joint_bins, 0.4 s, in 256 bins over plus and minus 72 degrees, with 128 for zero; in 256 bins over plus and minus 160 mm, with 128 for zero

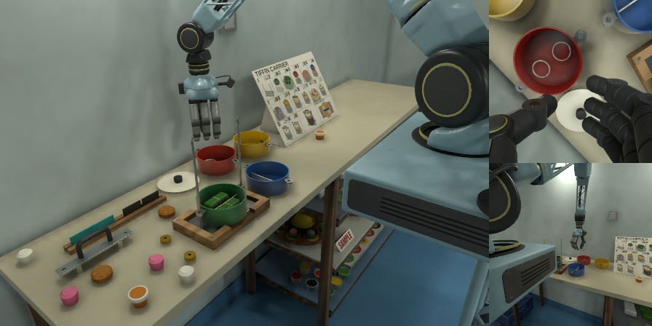R joints 21 44 30 98 -28 46 -120, 749 2 157, -1 0 -100, -79 62 1, 33, tips 0 -29 176, 30 28 178, 0 28 179, -30 28 178. Torso joints 557. Base. Camera -72 759 592, 59 -67 -45, -76 -64 -4

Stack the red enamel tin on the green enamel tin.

131 131 123 126 130 126 135 56 128 128 128 128 128 128 128 128 128 128 128 128 128 128 128 128
